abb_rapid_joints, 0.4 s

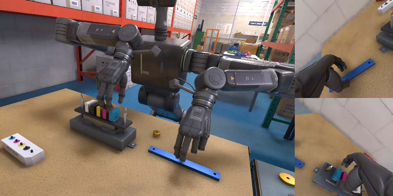R joints 115 13 -89 105 68 -92 92, 488 41 937, 0 0 -100, 100 -2 0, 48, tips 15 15 124, 24 78 125, 6 78 125, -10 40 66, -22 39 60. L joints 107 73 -98 128 58 -66 61, 475 281 844, 2 0 -100, -100 2 -2, 32, tips 15 -23 124, 24 -70 125, 6 -70 125, -10 -40 66, -21 -39 59. Torso joints 174. Base. Camera 884 333 1161, -84 -38 -38, -44 89 9
T_ROB_R: MoveAbsJ [114.8,12.8,-89.2,104.9,67.8,-92.2,92.5], vmax, fine, tool0;
T_ROB_R: g_MoveTo 48.2;
T_ROB_R: Set_thumb [15.0,15.2,124.4];
T_ROB_R: Set_index [23.9,78.2,125.1];
T_ROB_R: Set_middle [6.1,78.5,124.7];
T_ROB_R: Set_ring [-9.8,40.4,65.7];
T_ROB_R: Set_little [-21.5,39.0,59.8];
T_ROB_L: MoveAbsJ [106.7,73.0,-98.4,127.6,57.5,-65.9,61.0], vmax, fine, tool0;
T_ROB_L: g_MoveTo 31.8;
T_ROB_L: Set_thumb [15.1,-23.4,123.8];
T_ROB_L: Set_index [23.6,-70.2,125.0];
T_ROB_L: Set_middle [6.3,-70.2,124.9];
T_ROB_L: Set_ring [-9.6,-40.4,65.6];
T_ROB_L: Set_little [-20.9,-38.9,59.4];
Set_torso [173.9];
Set_base [0.0,0.0,0.0];

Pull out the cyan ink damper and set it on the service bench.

T_ROB_R: MoveAbsJ [114.5,12.8,-89.4,105.0,67.4,-92.0,92.6], vmax, fine, tool0;
T_ROB_R: g_MoveTo 48.0;
T_ROB_R: Set_thumb [15.1,15.1,124.4];
T_ROB_R: Set_index [23.9,77.6,125.1];
T_ROB_R: Set_middle [6.1,78.9,124.6];
T_ROB_R: Set_ring [-9.5,40.2,65.2];
T_ROB_R: Set_little [-21.6,39.5,59.1];
T_ROB_L: g_MoveTo 31.9;
T_ROB_L: Set_thumb [15.3,-23.6,123.8];
T_ROB_L: Set_index [23.5,-70.3,125.0];
T_ROB_L: Set_middle [6.3,-69.9,124.9];
T_ROB_L: Set_little [-21.6,-39.0,59.0];
Set_base [-0.1,-0.2,0.0];
